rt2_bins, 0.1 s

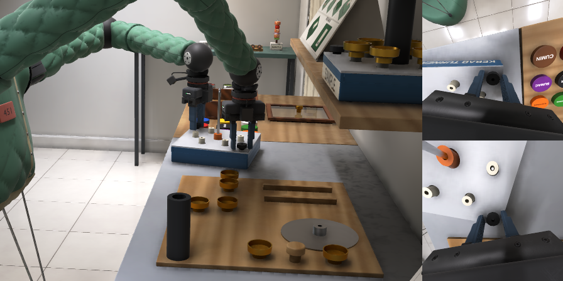R 712 226 68, 0 0 -100, 97 26 0, 37. L 570 429 67, 0 0 -100, 41 91 0, 36. Base. Camera 712 -1441 547, -5 96 -27, 100 6 3

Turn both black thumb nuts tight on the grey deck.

0 129 128 128 129 128 168 170 128 128 128 128 128 168 172 128 128 128
